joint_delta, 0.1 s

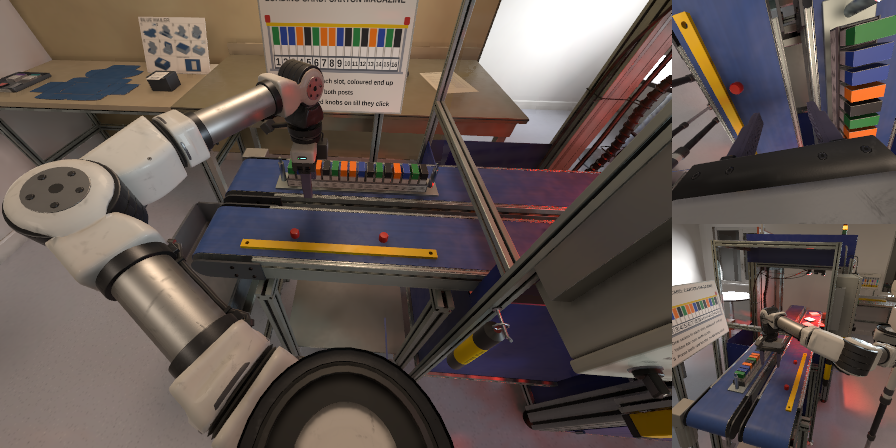R joints -64 107 84 100 72 93 -127, 725 109 997, -2 0 -100, 100 1 -2, 62. Torso joints 605. Base. Camera 248 6 1395, 66 5 -75, 8 -100 0

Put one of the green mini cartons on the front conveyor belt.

R543500517387513516570500
